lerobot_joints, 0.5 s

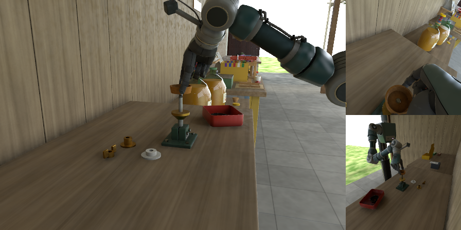R joints 26 23 -21 105 -4 -99 82, 590 -224 155, 26 13 -95, 49 -87 1, 33, tips 15 13 124, 15 77 126, 7 45 62, -10 43 56, -22 42 51. Torso joints 826. Camera 275 410 269, 46 -85 -26, -88 -48 1
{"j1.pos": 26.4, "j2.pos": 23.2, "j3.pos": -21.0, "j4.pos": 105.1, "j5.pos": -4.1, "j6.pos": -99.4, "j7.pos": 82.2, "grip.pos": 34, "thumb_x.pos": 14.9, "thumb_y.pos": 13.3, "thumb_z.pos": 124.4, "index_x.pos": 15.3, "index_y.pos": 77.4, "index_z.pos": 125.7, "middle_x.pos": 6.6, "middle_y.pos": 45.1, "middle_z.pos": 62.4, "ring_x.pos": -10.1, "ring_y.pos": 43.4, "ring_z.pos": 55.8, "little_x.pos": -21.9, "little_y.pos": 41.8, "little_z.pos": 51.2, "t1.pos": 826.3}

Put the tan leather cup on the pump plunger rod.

{"j1.pos": 22.5, "j2.pos": 22.5, "j3.pos": -21.7, "j4.pos": 101.3, "j5.pos": -6.3, "j6.pos": -92.7, "j7.pos": 84.5, "grip.pos": 19, "thumb_x.pos": 15.1, "thumb_y.pos": 24.0, "thumb_z.pos": 123.4, "index_x.pos": 16.2, "index_y.pos": 67.0, "index_z.pos": 124.5, "middle_x.pos": 6.6, "middle_y.pos": 45.1, "middle_z.pos": 62.3, "ring_x.pos": -10.4, "ring_y.pos": 42.9, "ring_z.pos": 55.9, "little_x.pos": -21.2, "little_y.pos": 41.0, "little_z.pos": 51.5, "t1.pos": 826.4}
